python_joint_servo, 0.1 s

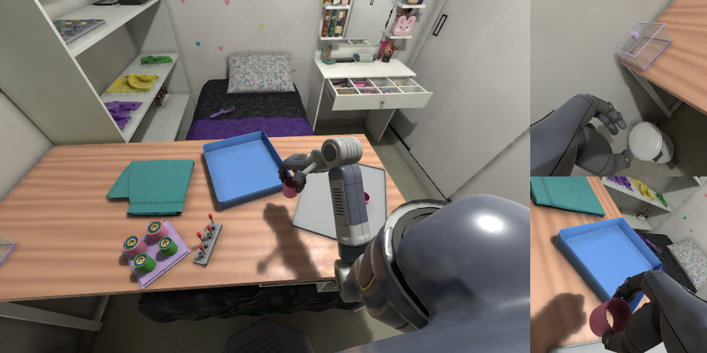R joints 52 22 -29 113 31 -98 -21, 445 -299 146, 0 0 -100, 97 24 0, 43, tips 15 17 125, 23 75 126, 6 75 125, -10 42 56, -22 41 51. L joints 85 26 -44 118 10 -100 19, 342 494 166, 0 0 -100, -61 -80 0, 29, tips 14 -25 124, 24 -69 125, 6 -69 125, -10 -40 66, -21 -39 60. Torso joints 656. Base. Head -26 49. Camera 103 -34 665, 59 -29 -75, -44 -90 0
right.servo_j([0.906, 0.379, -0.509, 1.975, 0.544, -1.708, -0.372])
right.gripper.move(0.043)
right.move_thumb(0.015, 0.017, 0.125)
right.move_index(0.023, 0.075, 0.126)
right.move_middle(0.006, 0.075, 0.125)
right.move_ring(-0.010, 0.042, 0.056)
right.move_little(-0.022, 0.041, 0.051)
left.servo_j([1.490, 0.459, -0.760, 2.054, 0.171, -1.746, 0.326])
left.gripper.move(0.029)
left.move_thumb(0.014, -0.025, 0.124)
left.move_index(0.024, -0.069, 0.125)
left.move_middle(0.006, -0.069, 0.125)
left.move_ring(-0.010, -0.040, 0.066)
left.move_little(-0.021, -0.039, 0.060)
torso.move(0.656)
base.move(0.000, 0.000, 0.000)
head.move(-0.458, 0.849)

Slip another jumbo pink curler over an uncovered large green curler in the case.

right.servo_j([0.823, 0.355, -0.581, 2.023, 0.518, -1.705, -0.318])
right.gripper.move(0.029)
right.move_thumb(0.016, 0.029, 0.123)
right.move_index(0.023, 0.070, 0.125)
right.move_middle(0.006, 0.070, 0.124)
right.move_ring(-0.011, 0.042, 0.056)
right.move_little(-0.021, 0.041, 0.051)
